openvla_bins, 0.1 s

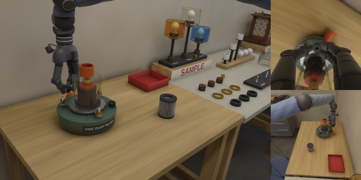R -269 -11 1026, -6 91 42, 44 -35 83, 18, tips 0 -20 175, 15 21 178, -15 19 177. Camera 1345, 7 -90 -43

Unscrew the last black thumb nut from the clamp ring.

128 135 133 129 132 129 5 128 128 128 128 128 128 128 128 128
